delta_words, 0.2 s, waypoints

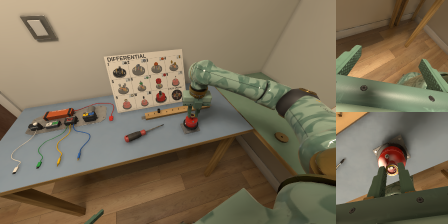R 115 424 407, -1 100 0, 100 1 0, 23. L -211 625 40, 45 52 73, 88 -9 -47, 110. Base. Camera 1323, 0 71 71, 100 0 0

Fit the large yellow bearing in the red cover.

R down 5 away 1 tipaway 0 close 23 L right 0 B500500500
